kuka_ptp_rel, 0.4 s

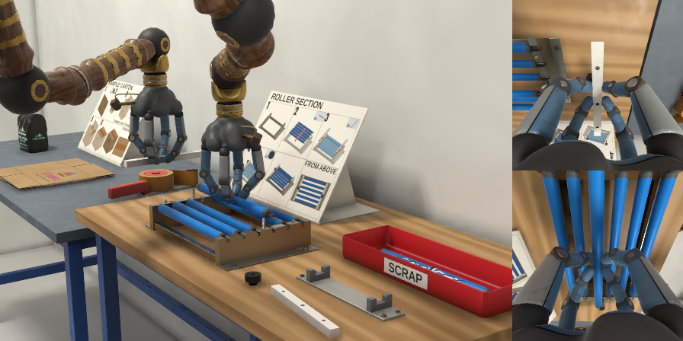R joints -1 52 -89 64 54 -74 -66, 610 158 100, 0 0 -100, -71 70 0, 24, tips 0 -22 177, 21 1 177, 2 21 177, -21 -1 176. L joints 28 11 -5 94 1 -104 -68, 572 461 141, 0 0 -100, -71 70 0, 26, tips 0 22 177, 23 0 177, 0 -23 177, -22 0 177. Torso joints 668. Base. Camera -309 -1430 582, 51 83 -23, 85 -53 -2

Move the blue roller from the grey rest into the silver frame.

R: PTP_REL {A1 -1.42, A2 -0.78, A3 0.61, A4 -3.17, A5 -0.09, A6 1.59, A7 -0.54}
R: GRIP(8.9)
L: GRIP(10.9)
